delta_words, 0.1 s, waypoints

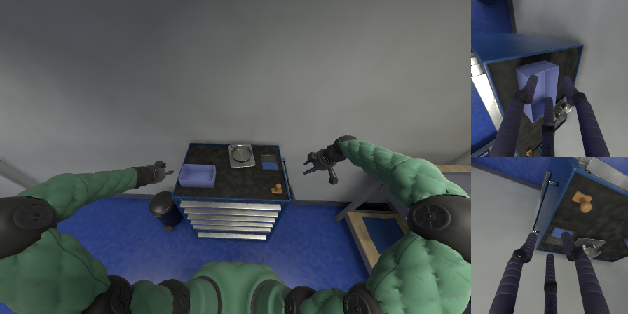R 359 607 478, -12 94 33, -66 18 -73, 43. L -358 652 493, 3 74 67, -47 -58 66, 43. Camera 828, 0 74 68, 100 0 0

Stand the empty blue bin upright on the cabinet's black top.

done
